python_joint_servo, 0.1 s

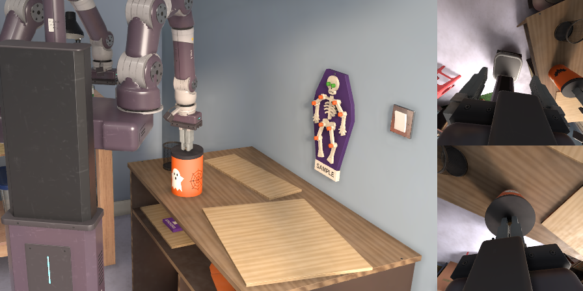R joints 20 13 57 103 0 2 0, 329 -286 166, 8 -3 -100, -35 -94 0, 9. L joints -25 29 14 103 0 33 25, 414 22 274, 0 0 -100, 0 -100 0, 94. Torso joints 835. Base. Camera -1471 -548 807, 94 8 -33, 10 -99 3
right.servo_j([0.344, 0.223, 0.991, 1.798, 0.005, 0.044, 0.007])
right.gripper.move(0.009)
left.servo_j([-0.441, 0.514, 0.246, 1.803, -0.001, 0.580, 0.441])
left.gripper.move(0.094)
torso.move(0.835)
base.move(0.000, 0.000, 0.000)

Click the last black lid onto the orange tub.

right.servo_j([0.346, 0.242, 0.984, 1.776, 0.004, 0.054, 0.006])
right.gripper.move(0.000)
left.servo_j([-0.441, 0.515, 0.245, 1.802, -0.001, 0.581, 0.441])
